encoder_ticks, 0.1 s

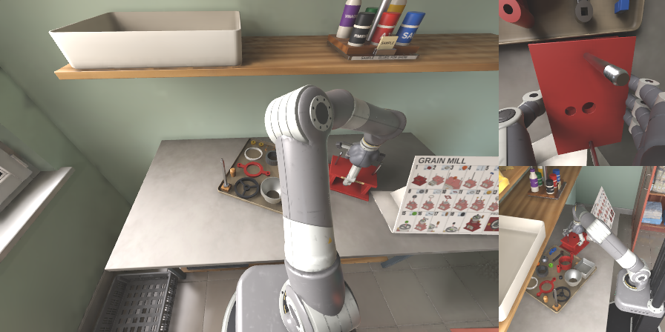R joints -19 39 -72 106 29 69 -57, 519 -311 908, 14 -9 -99, 83 -53 16, 110, tips 0 -58 177, 30 72 177, 0 76 176, -30 80 176. Torso joints 635. Base. Camera 24 151 1504, 68 -3 -74, -4 -100 0
1828,2494,1224,3257,2374,2834,1400,110,0,-58,177,30,72,177,0,76,176,-30,80,176,635,0,0,2048

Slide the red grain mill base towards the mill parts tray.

1784,2456,1189,3317,2355,2809,1397,95,0,-42,176,30,52,179,0,52,179,-30,52,178,636,0,0,2048
